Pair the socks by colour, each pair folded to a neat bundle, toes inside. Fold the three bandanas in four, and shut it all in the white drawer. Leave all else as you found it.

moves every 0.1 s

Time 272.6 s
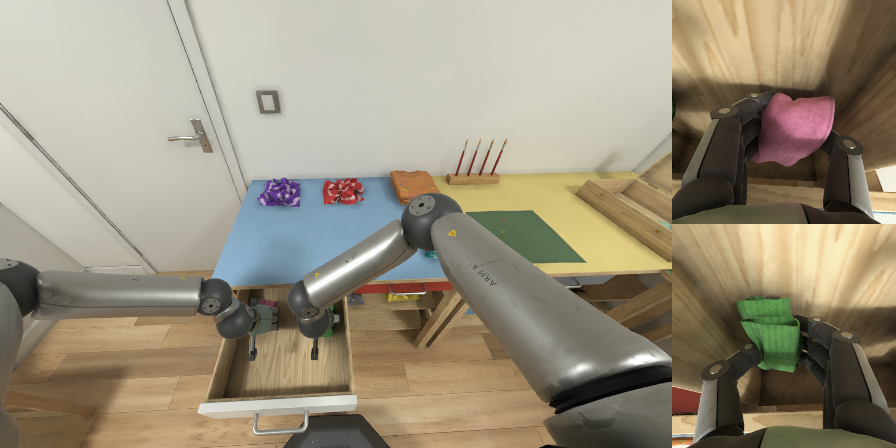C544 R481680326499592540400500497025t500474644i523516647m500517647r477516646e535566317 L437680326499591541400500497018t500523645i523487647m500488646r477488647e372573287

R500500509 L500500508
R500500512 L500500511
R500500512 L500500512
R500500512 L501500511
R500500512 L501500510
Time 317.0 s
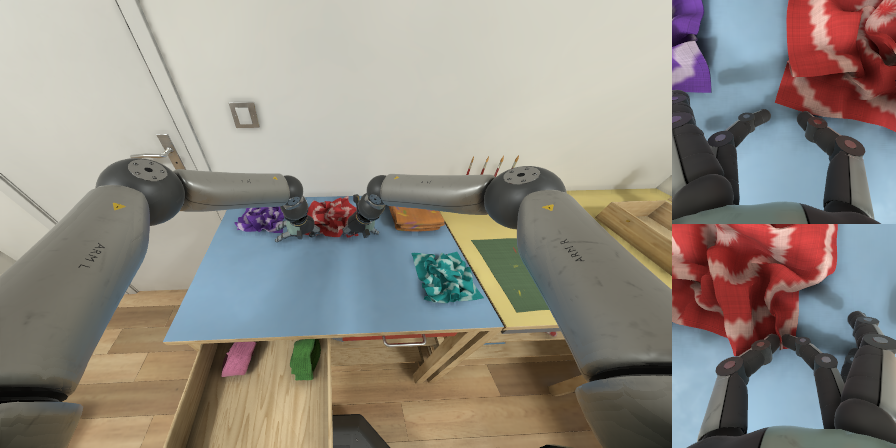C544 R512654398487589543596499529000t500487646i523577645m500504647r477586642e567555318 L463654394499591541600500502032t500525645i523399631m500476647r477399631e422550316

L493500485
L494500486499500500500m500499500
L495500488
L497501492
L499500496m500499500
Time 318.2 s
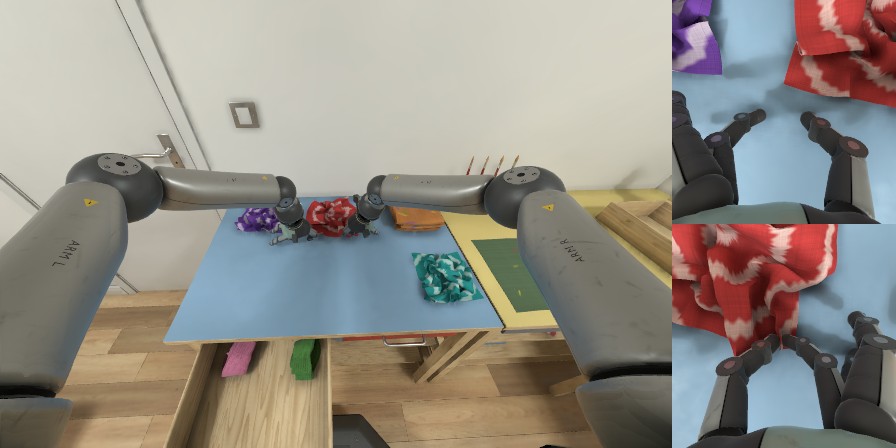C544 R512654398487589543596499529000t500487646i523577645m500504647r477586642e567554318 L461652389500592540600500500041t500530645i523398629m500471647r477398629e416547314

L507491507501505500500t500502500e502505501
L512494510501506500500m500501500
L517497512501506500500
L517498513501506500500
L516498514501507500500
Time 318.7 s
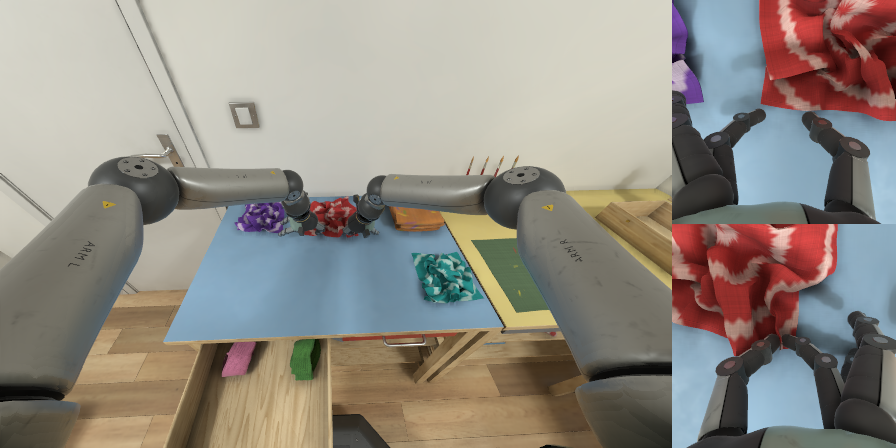C544 R512654398487589543596499529000t500487646i523577645m500504647r477586642e567555318 L468650396505591541599500488042t500531645i523398629m500471647r477398629e420549315

L510501511501506500500
L505504508501504500500
L501508504
L500510501
L500506500
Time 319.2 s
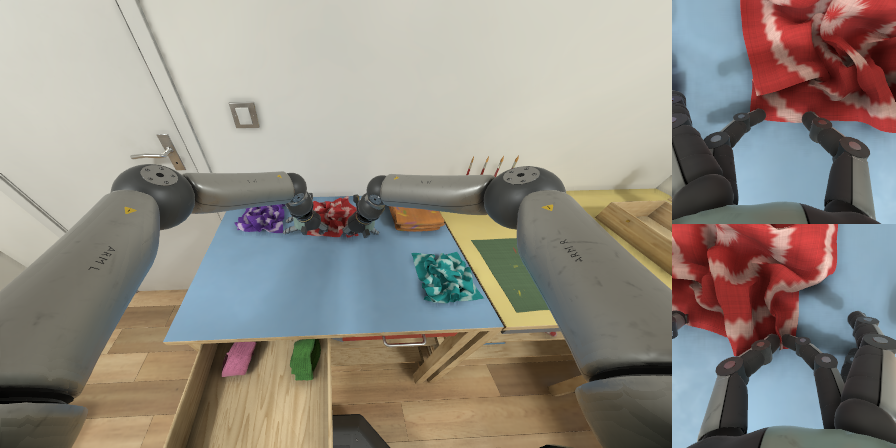C544 R512654398487589543596499529000t500487646i523577645m500504647r477586642e567555318 L470654399507591542599501483042t500531645i523398629m500471647r477398629e425552316

hold
hold
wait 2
L500501499
L500502499
L500502499
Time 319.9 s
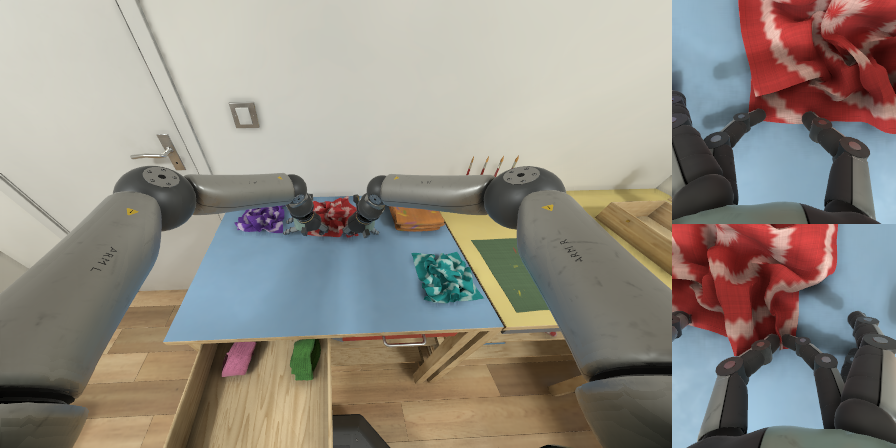C544 R512654398487589543596499529000t500487646i523577645m500504647r477586642e567555318 L471654400507590542599500483042t500531645i523398629m500471646r477398629e425553316

L500502499
hold
L500503499
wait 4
Lt500497500m500503500
L500502499t500495500m500505500
hold
Lt500495500m500505500
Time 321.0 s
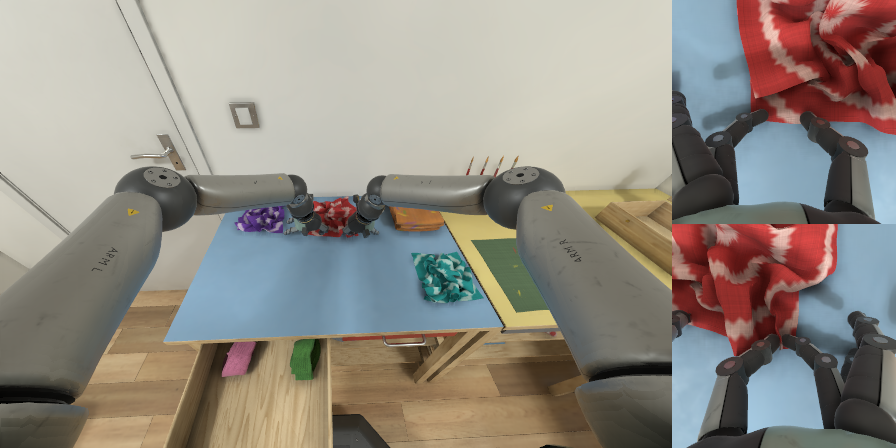C544 R512654398487589543596499529000t500487646i523577645m500504647r477586642e567555318 L471654400507590542599500483036t500528645i523398629m500474646r477398629e425553316

Lt500495500m500504500
L498503499t500495500m500504500
Lt500495500m500504500
Lt500495500m500504500
Lt500495500m500504500
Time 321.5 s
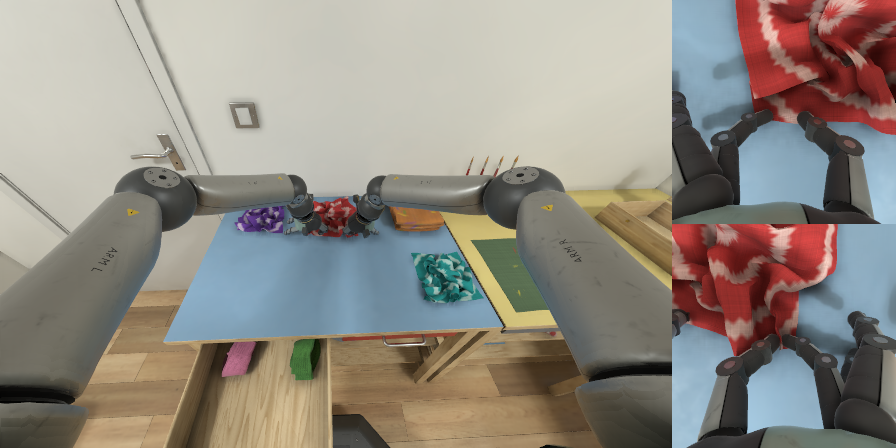C544 R512654398487589543596499529000t500487646i523577645m500504647r477586642e567555318 L471654400507590542599500483027t500525645i523398629m500480646r477398629e425553316

L497502499t500494500m500504500
Lm500504500
L498503499t500494499m500505500
Lt500494499m500505500
Lt500494499m500505500
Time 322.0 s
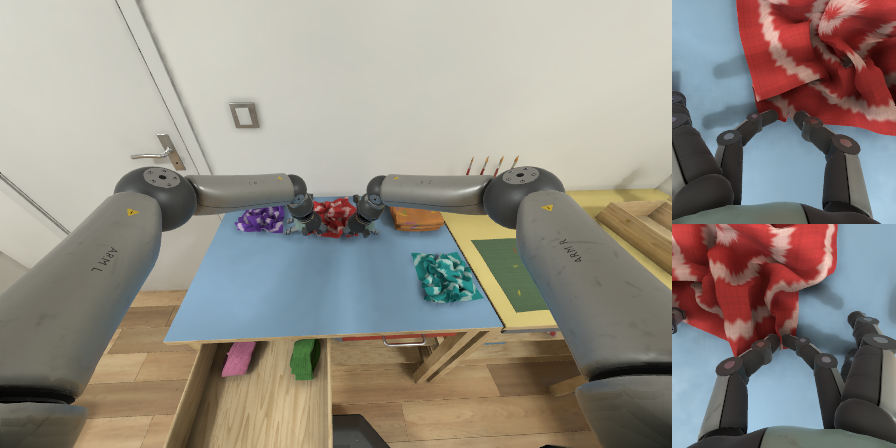C544 R512654398487589543596499529000t500487646i523577645m500504647r477586642e567555318 L471654400507590542599500483016t500520645i523398629m500486647r477398629e425553316

Lm500505500
Lt500495500m500505500
L498502498t500495500m500505500
Lt500495500m500505500
Lt500494500m500505500
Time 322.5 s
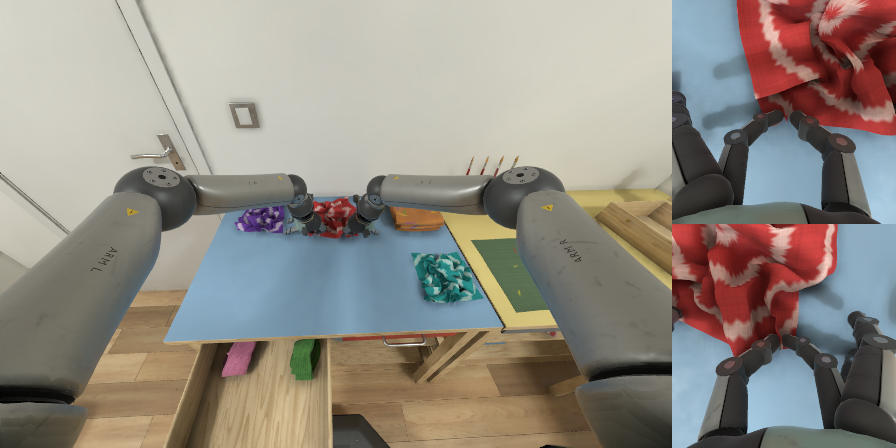C544 R512654398487589543596499529000t500487646i523577645m500504647r477586642e567555318 L471654400507590542599500483005t500515645i523398629m500492647r477398629e425553316

L498503499t500494500m500505500
Lt500494500m500506500
Lt500494500m500506500
Lt500493499
L497503499t500492499
Lt500490496i500500501m500513494
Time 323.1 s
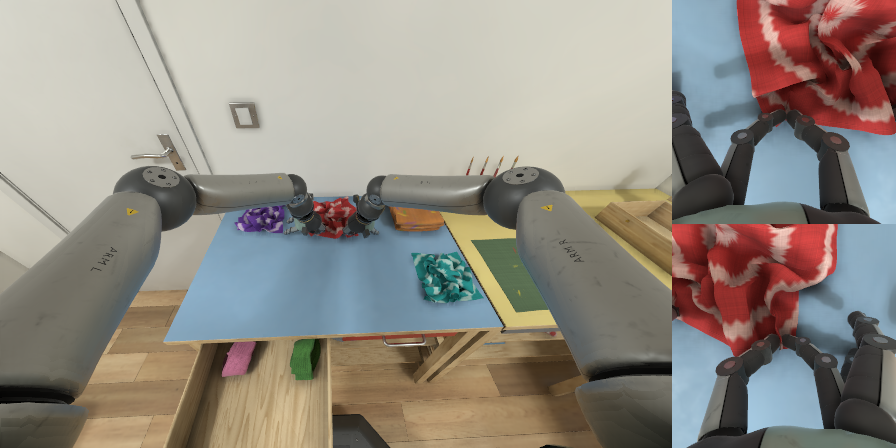C544 R512654398487589543596499529000t500487646i523577645m500504647r477586642e567555319 L471654400507590542599500483000t500512647i523398629m500495649r477398629e425553316

L498503499t500479489i500504503m500531481r500505504
Lt500468480i500506505m500544465r500506505
Lt500466478i500508507m500546460r500506505
Lt500470480i500506504m500542463r500506505
Li500504503r500507505
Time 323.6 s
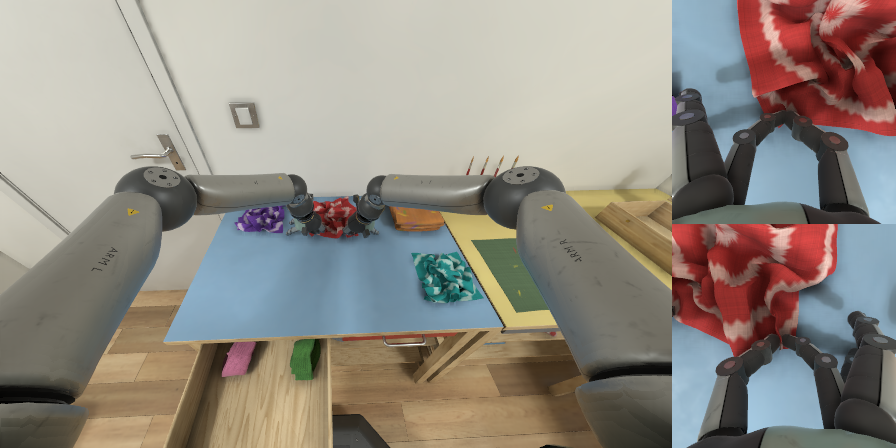C544 R512654398487589543596499529000t500487646i523577645m500504647r477586642e567555318 L471654400507590542599500483000t500508645i523408638m500499647r477405636e425553316

Li500504502r500507505
L499502498i500505503r500507504
Lr500507504
L498503499i500506503r500507504
Lm500544462r500507504
Li500505502r500507504
L499502498i500505502r500507504
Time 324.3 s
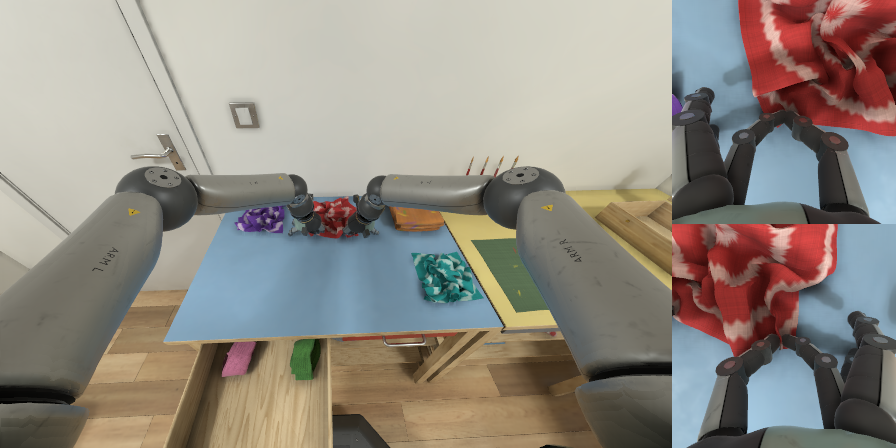C544 R512654398487589543596499529000t500487646i523577645m500504647r477586642e567555318 L470654400506590542599501483000t500508645i523418643m500498647r477414641e426553316

Li500505502
L500503499
hold
L500502499
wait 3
Lr500505502
hold
Lr500505503
Lr500507503
hold
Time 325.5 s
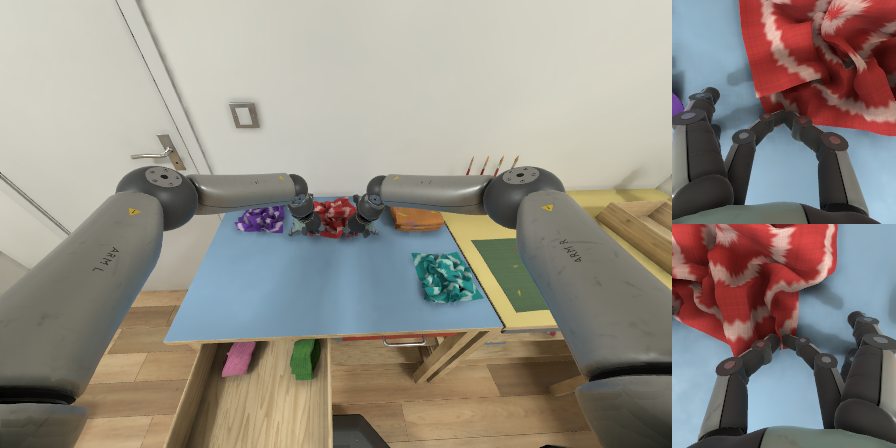C544 R512654398487589543596499529000t500487646i523577645m500504647r477586642e567555318 L470654400506591542599502483000t500508645i523422645m500498647r477416642e426553316

R500499498500501501500 L500499498r500506503
R500493498499502501500 L500493498499498498500r500506503
R500485498499504501500 L500484497499496498500
R500475497499505501500t500531481m500458466 L500475495500496498500r500504502
R500471494498506500500t500526486i500498501m500464475r500503498 L499471492500495499500t500473483m500541466
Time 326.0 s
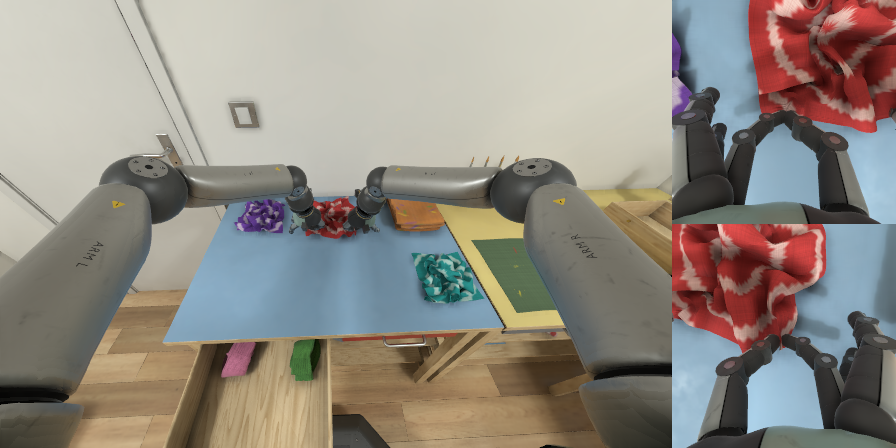C544 R512647397489590542597501523000t500487646i523577645m500504647r477584643e568551317 L470647398506591542599499489000t500508644i523422645m500498647r477422645e424549315

R499470493498507500500t500520490i500496502m500471483r500502499 L498471491498495500500t500470481m500544462
R499473491497508499500t500518492i500498501m500475486r500503498 L498472490498495500500
R500474490497508499500r500504497 L497473488498495500500t500490496i500498499m500514491r500498499
R499474488498507500500i500502499r500504497 L497474486498496500500i500493497m500513492r500492496
R499473485498507500500 L497474484498495500500t500489495i500490495m500517490r500490495
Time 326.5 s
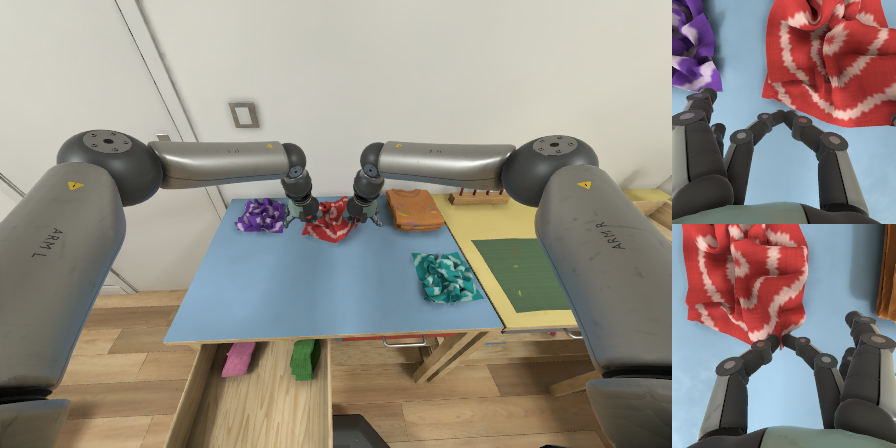C544 R512632392495592539600501509000t500486646i523575646m500504648r477583644e568542317 L469632392502592539600499498000t500508645i523418643m500496647r477418643e420539313

R500477486497506499500 L497477485498496500500t500482490i500502501m500527482r500501501
R499483488498505499500t500519491i500502500m500472484 L497482488498497501500t500486492i500507503m500522486r500507503
R499489492i500501500m500474484 L498489491t500490495m500517490r500507504
R500495496499501500500t500518492m500475485 L499495496500499500500t500495497i500507503m500511494r500507503
Lt500500499i500507503m500503498r500506503
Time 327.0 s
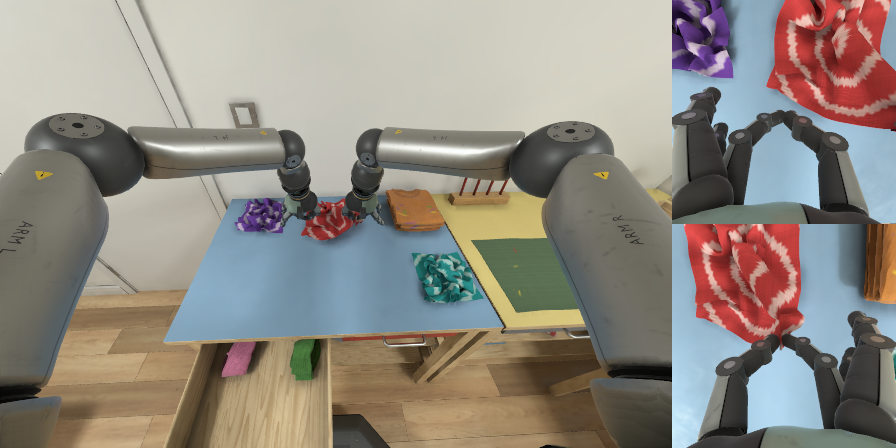C544 R512626388498593537600501503000t500486646i523577645m500504648r477583644e568538316 L468625388500593537600499503000t500508644i523424646m500495647r477424646e417534312

Lt500500499i500498499m500503498r500498499
Li500491496m500503498r500491496
Lt500499499i500487494r500488494
Li500489495r500490494
Lt500499499i500493496m500503498r500493496
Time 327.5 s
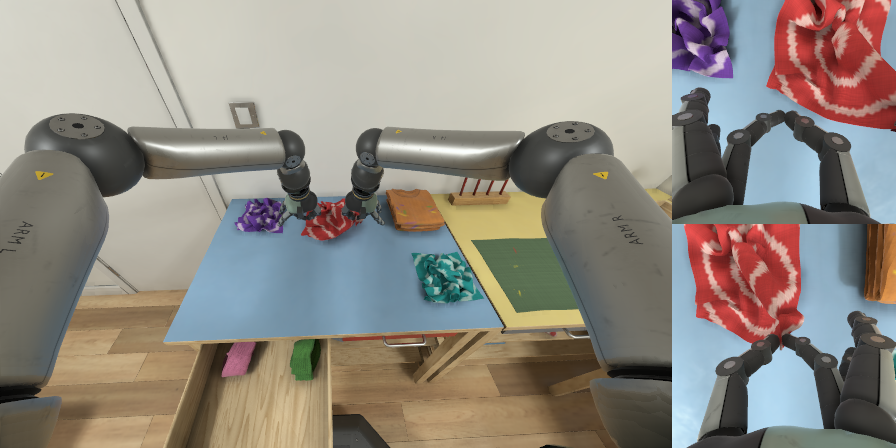C544 R512626388498593537600501503000t500486646i523577645m500504648r477583644e568538316 L468626388500593537600499503000t500509644i523413641m500495646r477414641e417534312

R500500499 L501502500499502500500t500505500i500493496m500495500r500493495
R500502499 L501505501499503500500t500517501i500489492m500482501r500489492
R500504499 L500508503499505501500t500524501i500487490m500474501r500487490
R500505499499501499500 L500510504499507501500r500491493
R501506499 L500512504499507500500t500512500r500494495
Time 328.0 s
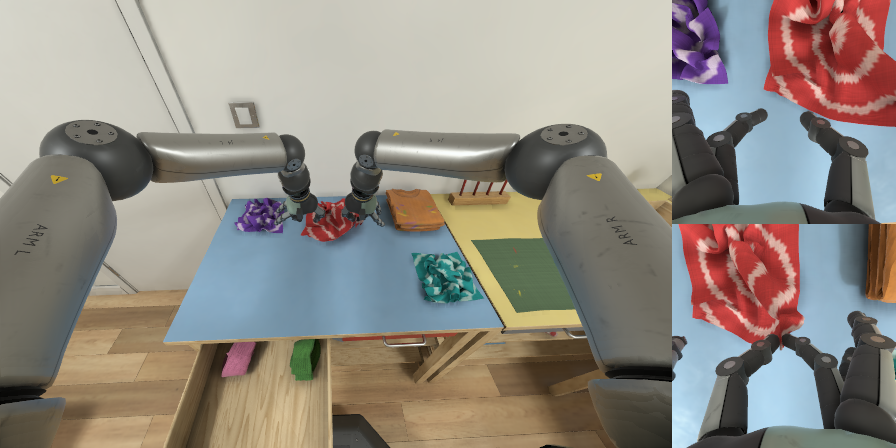C544 R512628388499593536600500502000t500486646i523577645m500504648r477583644e567538316 L468630390503594535600500493042t500530645i523399630m500471647r477400631e418536313

R501506499 L500513504499507500500t500505500
R501506499 L500513504499507500500m500499500
R501507499499500500500 L501513505499507500500
R501508499 L501515505498508501500t500499500
R501508499 L501515504498508501500m500501499
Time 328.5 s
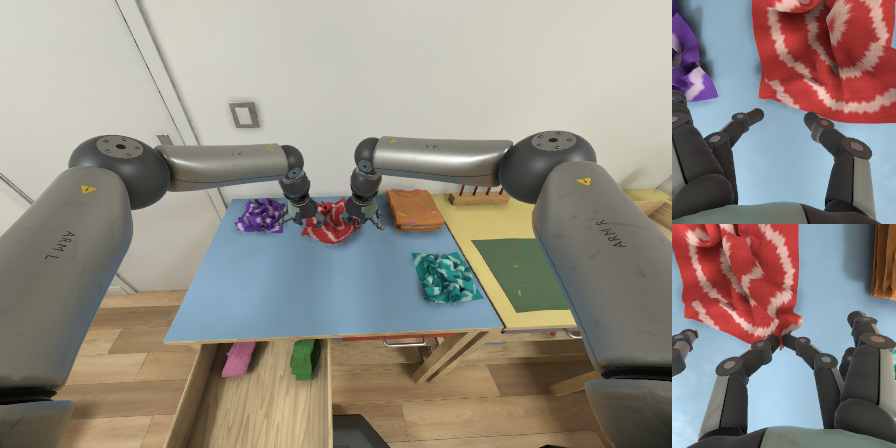C544 R512632388499594535600500502000t500486646i523577645m500504648r477583644e567541317 L469638393506595531598500479047t500533645i523398629m500468647r477398629e421541314

R502508499 L500514504499507500500
R502508498499500500500 L500514504499506500500t500499500
R502509498 L501516504499506500500m500501500
R502509499499500500500 L502517505500505500500
R502510500498500500500 L501518504499504500500
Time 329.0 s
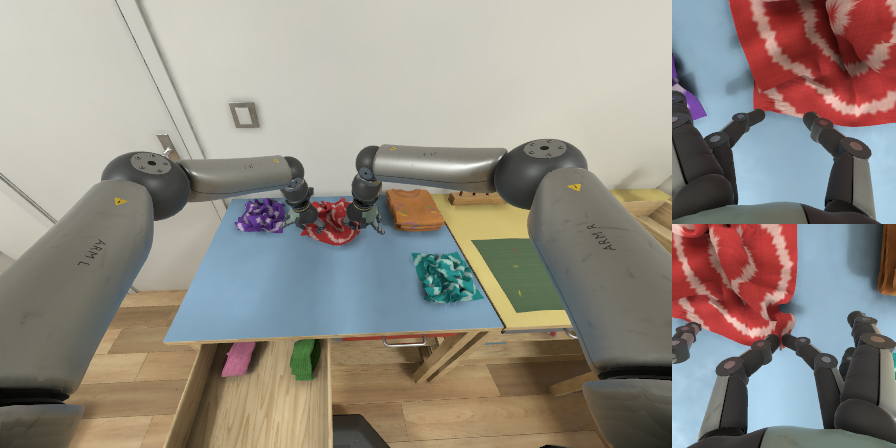C544 R513638388499594533600500502000t500486646i523577645m500504648r477583644e566544317 L469647396509595528595500468044t500532645i523398629m500470646r477397629e425547315

R502510499498500500500 L501517504499503500500
R502509499 L500514503500502500500
R502506499499500500500 L501510502500502500500
hold
R500500498 L500500499
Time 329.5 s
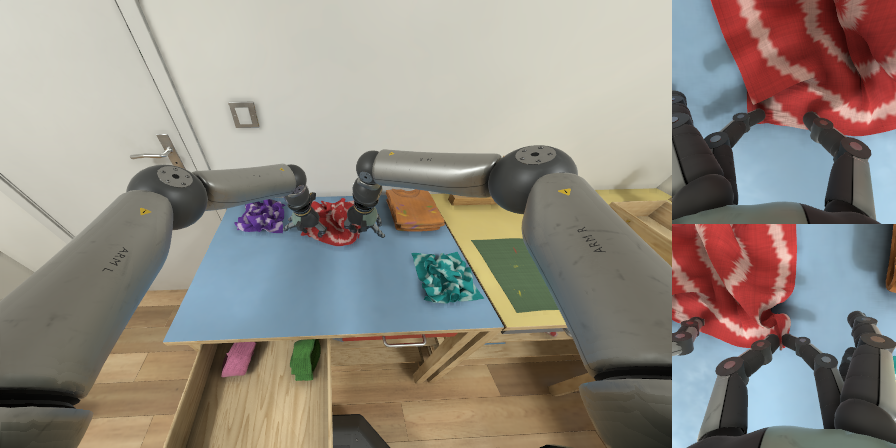C544 R514641388499595531600500502000t500486646i523577645m500504648r477583644e565546318 L470653397510596527594500465044t500532645i523398629m500470647r477397629e430553316

hold
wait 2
L499500499
L499502499
L500502498
L500502498
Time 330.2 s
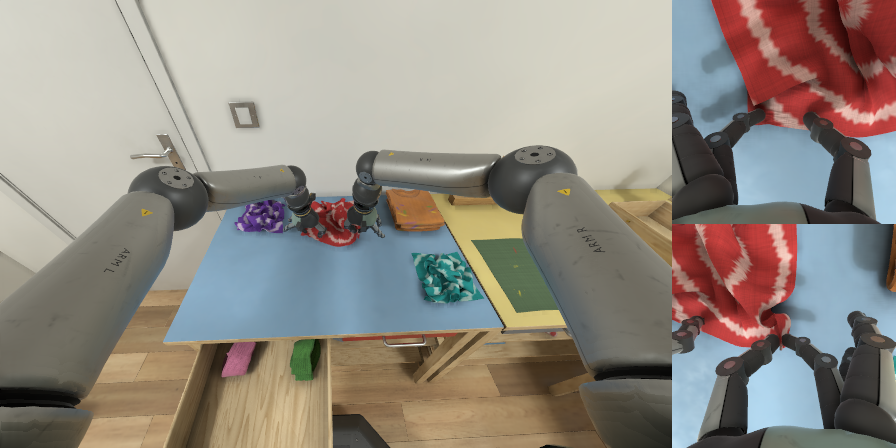C544 R514641388499595531600500502000t500486646i523577645m500504648r477583644e565546318 L470654398510596527594500465044t500532645i523398629m500470646r477397629e430553316

L500502498
hold
L500502498m500499500
hold
Lm500499501
L500502498
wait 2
Lt500497500m500503501
Lt500495500m500504500
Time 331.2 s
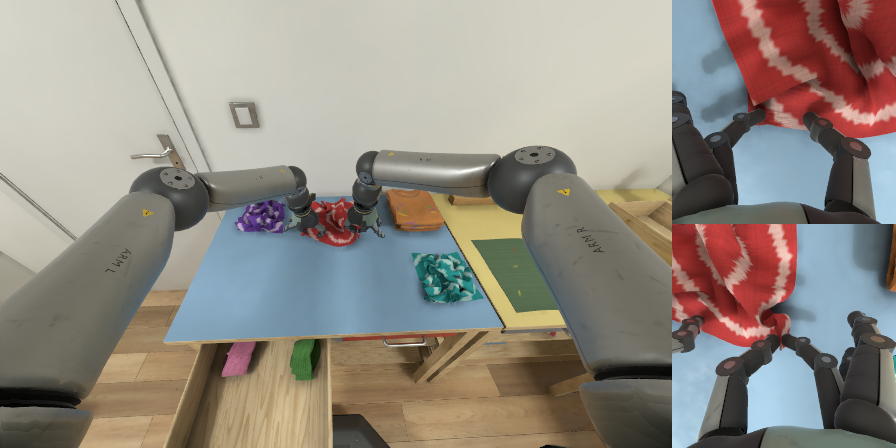C544 R514641388499595531600500502000t500486646i523577645m500504648r477583644e565546318 L469654398510596528594500465042t500531645i523398629m500471646r477397629e430554316

Lm500504500
Lt500495500m500505500
Lt500495500
Lt500495500m500504500
Lt500495500m500504500
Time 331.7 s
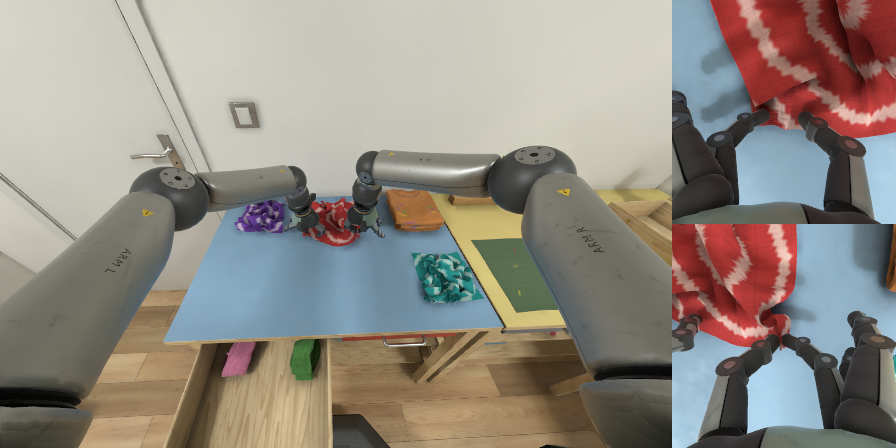C544 R514641388499595531600500502000t500486646i523577645m500504648r477583644e565546318 L470654398510596527594500465032t500525645i523398629m500476646r477397629e430554316

Lt500495500m500504500
Lt500495500m500504501
Lt500495500m500504501
Lt500495500m500504500
Lt500495500m500505500
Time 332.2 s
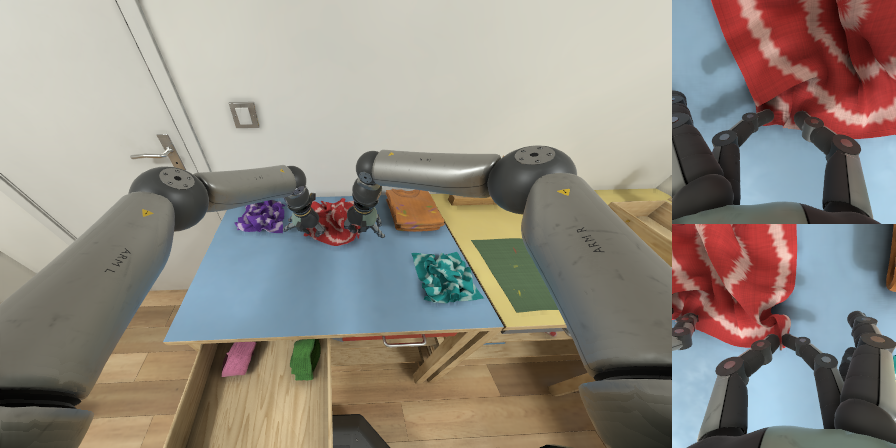C544 R514641388499595531600500502000t500486646i523577645m500504648r477583644e565546318 L470654398510596527594500465022t500521645i523398629m500481647r477397629e430554316

Lt500494500m500505500
L499502498m500505500
Lt500494500m500505500
L498502498500500501500t500494499m500505500
Lt500494499m500505500
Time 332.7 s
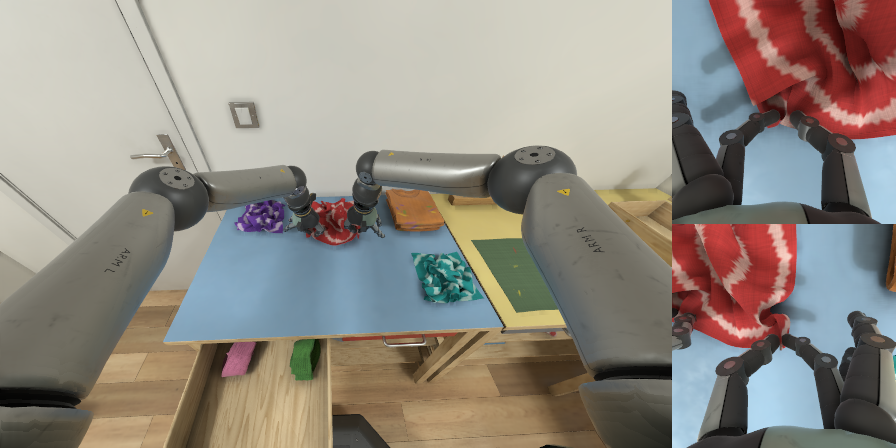C544 R514641388499595531600500502000t500486646i523577645m500504648r477583644e565546318 L470654398511596527594500465010t500515645i523398629m500488647r477397629e430554316

Lt500494500m500505500
Lt500494500m500505500
Lt500494500m500506500
Lt500493499m500506499
Lt500493499m500507499
Lt500496498m500505498
Lt500485493i500502502m500522489r500503503
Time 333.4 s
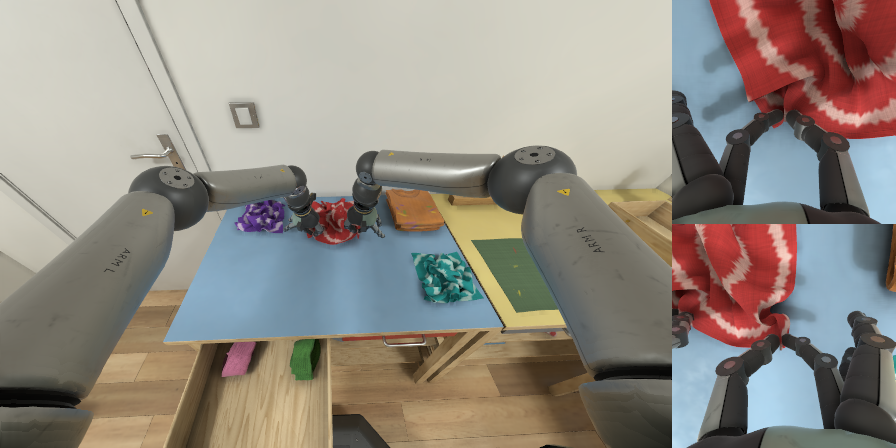C544 R514641388499595531600500502000t500486646i523577645m500504648r477583644e565546318 L470654398510596527594500465002t500512646i523398629m500492648r477397629e430553316

Lt500473485i500506505m500537475r500505504
L498502499t500466479m500545464r500506505
Lt500467479i500506505r500506505
Li500506505r500506505
L499502498i500507505r500507505
